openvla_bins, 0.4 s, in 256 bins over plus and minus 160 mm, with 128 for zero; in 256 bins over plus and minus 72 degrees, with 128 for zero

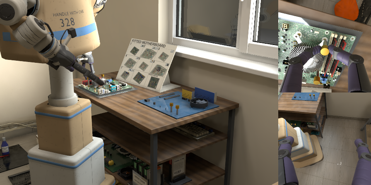R -169 -54 1112, 48 44 76, 71 32 -63, 126, tips 0 -74 146, 0 74 147. L -311 -91 2202, 1 95 30, -79 -18 59, 11, tips 0 14 146, 0 -13 146. Base. Camera 651, -1 -95 -30

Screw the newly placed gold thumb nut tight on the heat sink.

128 128 128 128 128 128 255 128 128 128 128 128 128 128 128 127 128 138 132 0 128 128 128 128 128 128 128 128 128
